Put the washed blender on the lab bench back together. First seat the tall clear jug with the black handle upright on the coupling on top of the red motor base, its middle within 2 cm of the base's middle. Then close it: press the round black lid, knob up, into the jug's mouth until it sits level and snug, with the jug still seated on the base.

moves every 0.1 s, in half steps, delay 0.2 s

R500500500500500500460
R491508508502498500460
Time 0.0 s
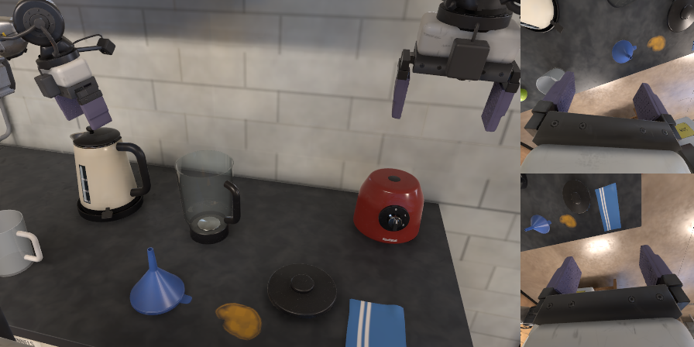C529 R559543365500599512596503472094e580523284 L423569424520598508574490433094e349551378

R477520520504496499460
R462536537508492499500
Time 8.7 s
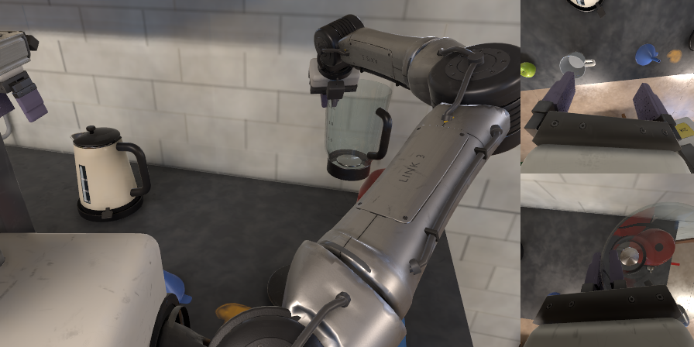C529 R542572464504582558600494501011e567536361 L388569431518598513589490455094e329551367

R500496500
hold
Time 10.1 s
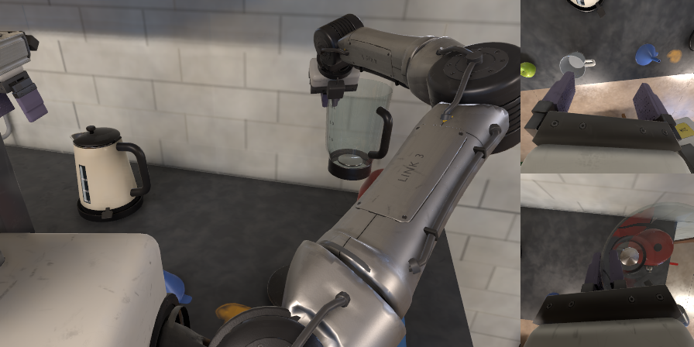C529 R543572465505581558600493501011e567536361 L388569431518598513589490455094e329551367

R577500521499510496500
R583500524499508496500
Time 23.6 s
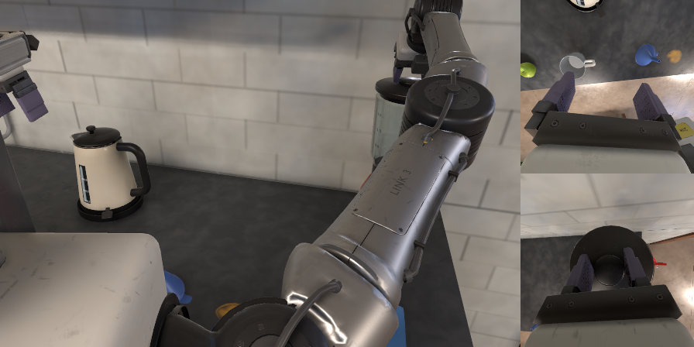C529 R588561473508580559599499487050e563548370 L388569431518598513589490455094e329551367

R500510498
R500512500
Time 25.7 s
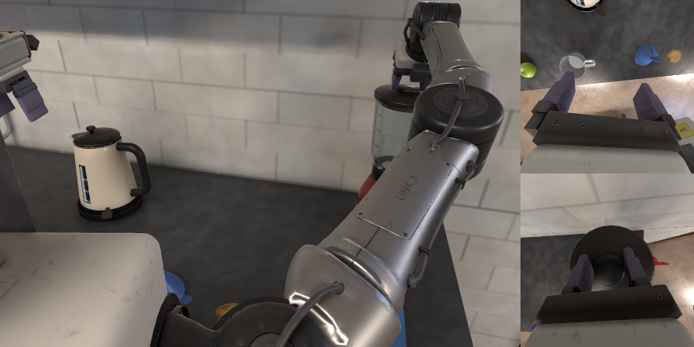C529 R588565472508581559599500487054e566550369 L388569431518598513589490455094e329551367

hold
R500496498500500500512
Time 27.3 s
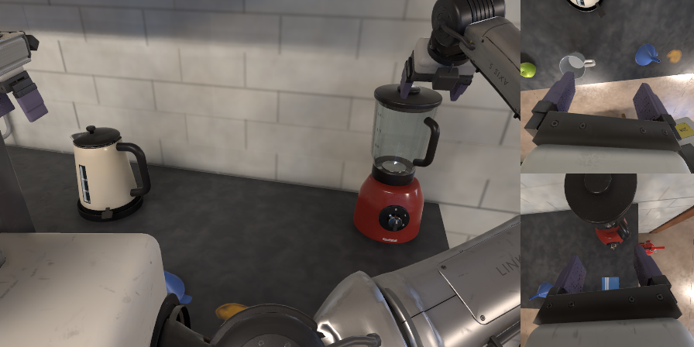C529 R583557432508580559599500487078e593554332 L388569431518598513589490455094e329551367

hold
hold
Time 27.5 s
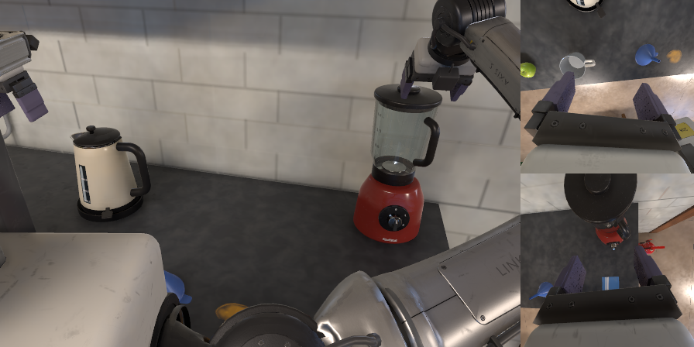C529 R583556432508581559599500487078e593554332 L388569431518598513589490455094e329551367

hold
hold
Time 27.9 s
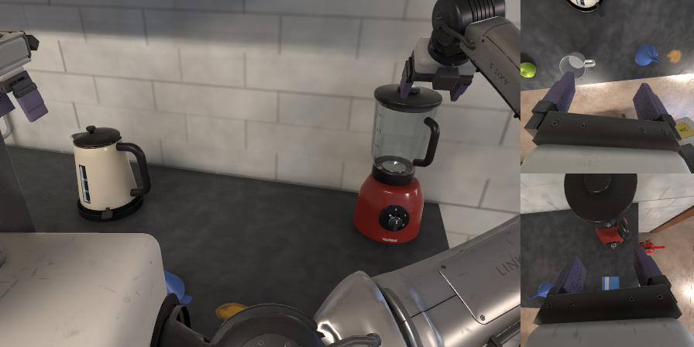C529 R583557432508581559599500487078e593554332 L388569431518598513589490455094e329551367

hold
hold
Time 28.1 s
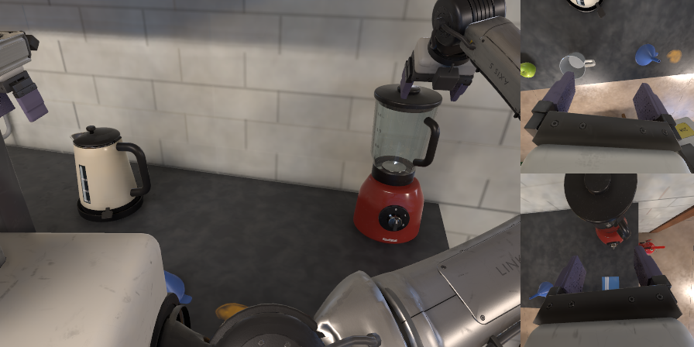C529 R583557432508581559599500487078e593554332 L388569431518598513589490455094e329551367

done
